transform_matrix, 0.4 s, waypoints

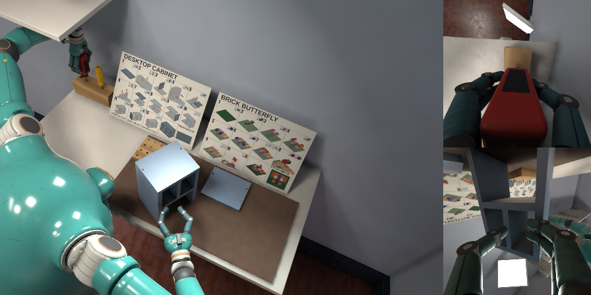R 321 -162 164, 46 89 -1, -89 46 0, 30, tips 0 -24 145, 12 22 146, -12 23 146. L 407 643 157, -1 0 -100, 90 44 0, 35, tips 0 25 145, 12 -27 146, -12 -27 146. Base. Camera -5 -574 1284, 46 38 -80, 76 -64 13
right matrix: -0.004 -0.889 0.458 0.321 -0.009 0.458 0.889 -0.162 -1.000 -0.001 -0.010 0.164; gripper: 0.030; thumb: 0.000 -0.024 0.145; index: 0.012 0.022 0.146; middle: -0.012 0.023 0.146
left matrix: -0.438 0.899 -0.005 0.407 0.899 0.439 0.004 0.643 0.006 -0.003 -1.000 0.157; gripper: 0.035; thumb: 0.000 0.025 0.145; index: 0.012 -0.027 0.146; middle: -0.012 -0.027 0.146
base: 0.000 0.000 0.000

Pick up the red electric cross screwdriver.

right matrix: -0.007 -0.889 0.458 0.321 -0.009 0.458 0.889 -0.163 -1.000 0.002 -0.011 0.164; index: 0.012 0.023 0.146
left matrix: -0.439 0.898 -0.004 0.407 0.898 0.439 0.005 0.643 0.006 -0.001 -1.000 0.218; gripper: 0.021; thumb: 0.000 -0.009 0.127; index: 0.012 0.004 0.134; middle: -0.012 0.003 0.135
